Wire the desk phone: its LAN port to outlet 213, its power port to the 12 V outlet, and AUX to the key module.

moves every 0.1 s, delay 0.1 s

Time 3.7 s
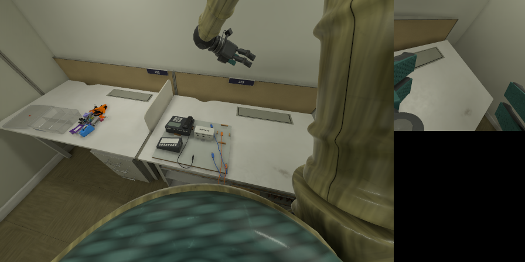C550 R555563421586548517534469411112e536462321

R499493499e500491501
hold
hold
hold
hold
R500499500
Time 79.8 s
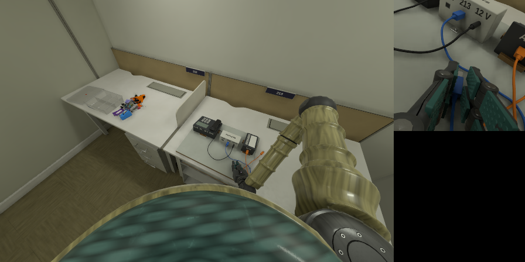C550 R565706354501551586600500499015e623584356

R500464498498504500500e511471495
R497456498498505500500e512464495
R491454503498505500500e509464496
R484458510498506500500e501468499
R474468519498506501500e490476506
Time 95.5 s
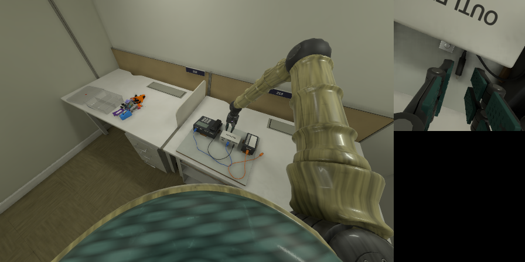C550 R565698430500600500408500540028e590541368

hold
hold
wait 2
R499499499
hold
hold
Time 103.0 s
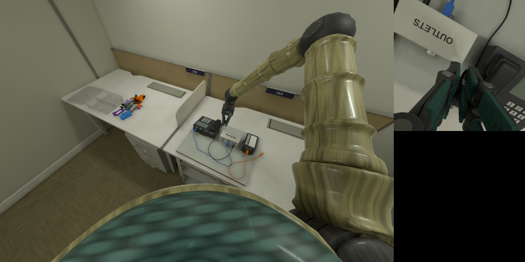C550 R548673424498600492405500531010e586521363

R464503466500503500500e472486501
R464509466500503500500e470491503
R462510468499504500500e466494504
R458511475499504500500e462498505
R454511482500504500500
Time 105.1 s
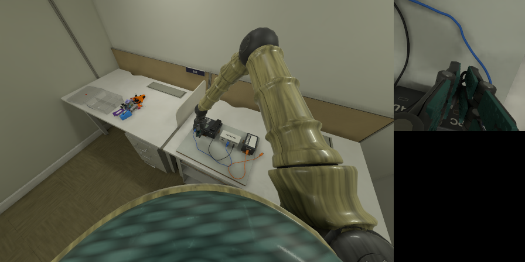C550 R503695413496600493412500548010e549535372

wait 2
R510500496
R518501491499499499500
R517506492
R512511496500500500500
R507513502
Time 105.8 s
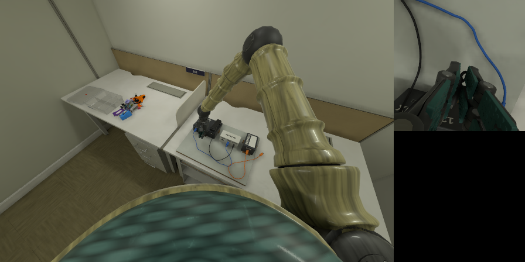C550 R510697411496600492412500548010e552535372

R505510506
R504506507
R503502505
R502499504
R501499504
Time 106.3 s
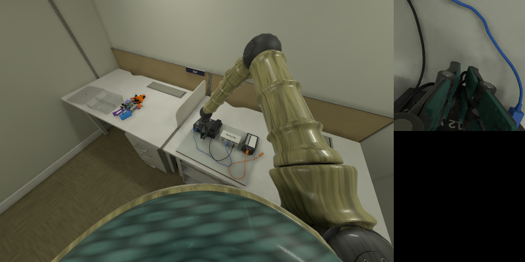C550 R512700414496600492412500548010e553539373

R501500504
R502500503
R501499502
hold
hold
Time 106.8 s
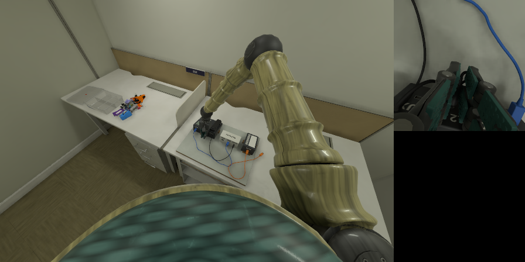C550 R513700415496600492412500548010e554540373

R501500502
R501500503
R501502502504500497500
R501503502507500496500
R501500503500500500500e508504501
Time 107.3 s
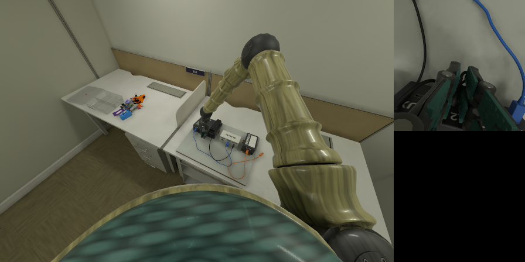C550 R513701416499600497412500548010e548538373

R502497504492500504500e541517504
R504500504499499501500e510504501
R503503503509499496500e471488497
R500501501502500498500e493499500
R500497503492501503500
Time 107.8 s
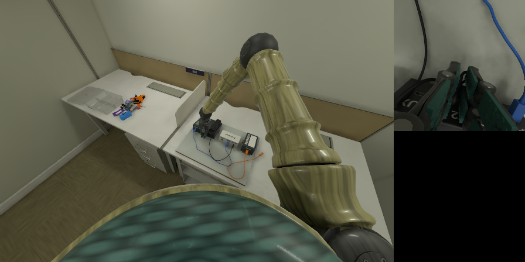C550 R514701417499600496412501547010e552539374

R502499503498500502500
R504502502508500498500
R500500502503500498500
R498498502495500502500
R500498502498500501500
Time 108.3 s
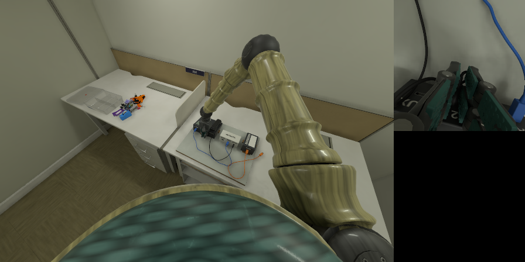C550 R515700417497600493412501548010e558541374

R502500501504500499500
R501500501503499499500
R499499502499500500500
hold
R501499501
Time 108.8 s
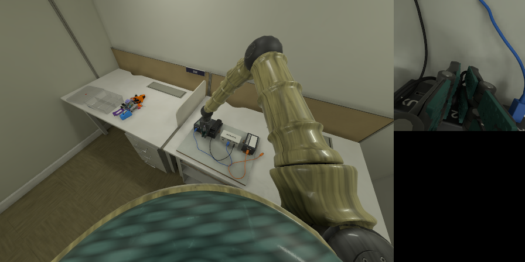C550 R514700417497600494412501548010e555540374

hold
hold
R500499501
R500499500
hold
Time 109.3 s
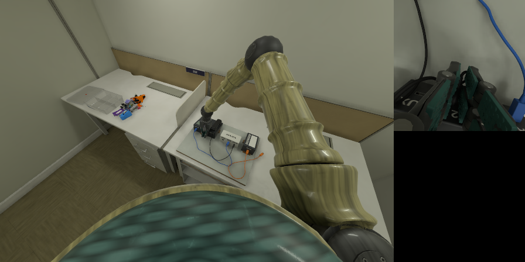C550 R514700417497600494412500548010e555540373

hold
hold
R500499500500500500513
hold
hold
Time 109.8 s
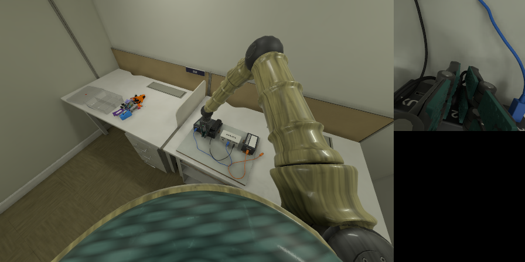C550 R514700417497600494412500548024e556540373

hold
hold
hold
R500490499
R500480499
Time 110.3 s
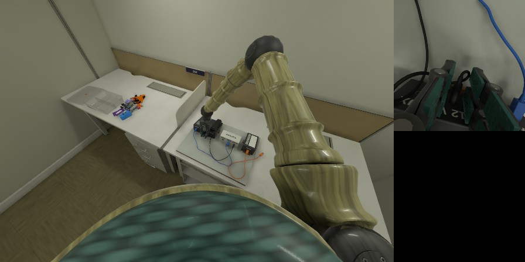C550 R514699417497600494412500548024e555539373

R500473499e506478494
R502473497500500500512e509479494
R509478494501500499500e508478493
R516486490502500499500e504479493
R521494486502501498500e501483494
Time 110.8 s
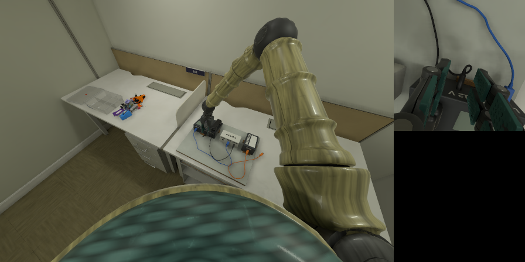C550 R518687414498600496412500548036e559527369

R523498484503501498500
R521501485
R517500489502500499500
R510500494
hold
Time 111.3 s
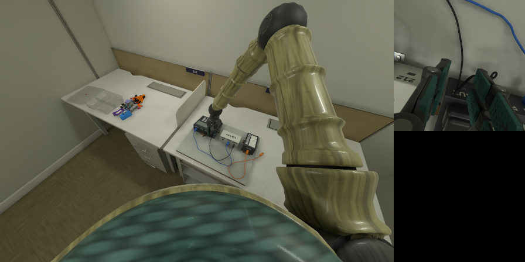C550 R528687408500600500413500549036e558521367

hold
hold
R498503501
R497506503500501500500
R497508503
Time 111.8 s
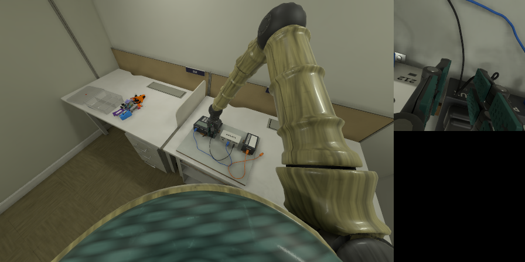C550 R527688409500600500413500549036e558522368

R497507502
R498504501
hold
hold
R499499500501500499464
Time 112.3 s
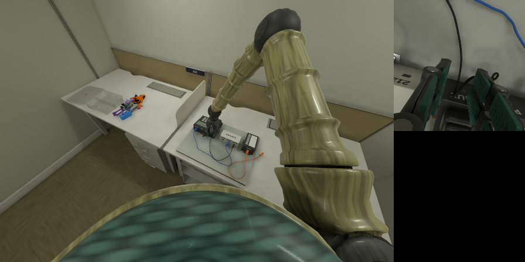C550 R526690409500600500413500549035e557524369

hold
R500500500500500500500
hold
hold
hold
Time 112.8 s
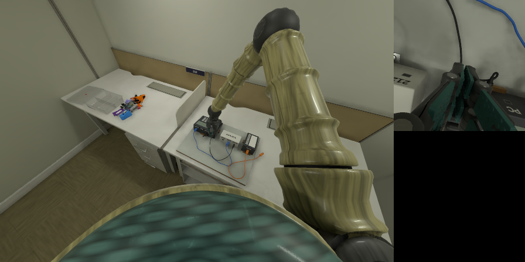C550 R526690409500600500413500549002e556524369

hold
hold
hold
R495501494500514500500
R490502488500527500500
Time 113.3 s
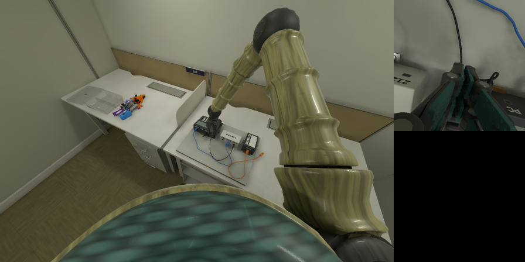C550 R525690408500600500418500557002e553523368

R488502485500532499500
R488503485500534499500
R491505489500533500500
R494506491500533500500e479501498
R494506493500533500500e481502498
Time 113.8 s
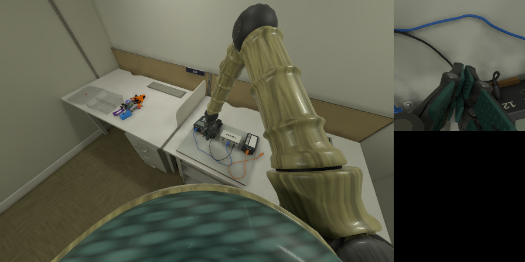C550 R520693402500600500466500594002e537522367

R494505494501533500500e480503498
R494506495501533499500e480503498
R495506495500533500500e481504498
R496507496500533500500e482505498
R496507496500533500500e484507499
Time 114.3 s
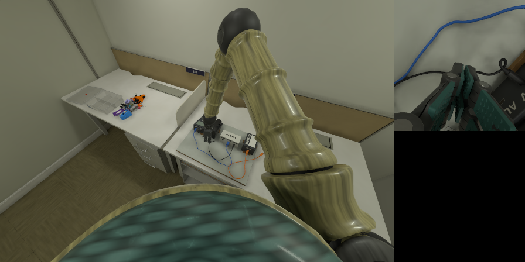C550 R518696399500600500529500596002e527524366

R496508496500533500500e485507499
R496508496501533500500e485507499
R497510496501533499500e485508499
R497511496500533499500e487511500
R497512497500533500500e487511500
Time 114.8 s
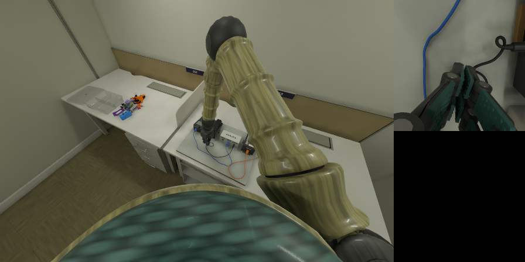C550 R516702397501600500580500559002e519529365

R498512498501533500500e485511499
R499513497501533500500e482513498
R500512497500530500500e480512497
R499506499500518500500e487507498
hold
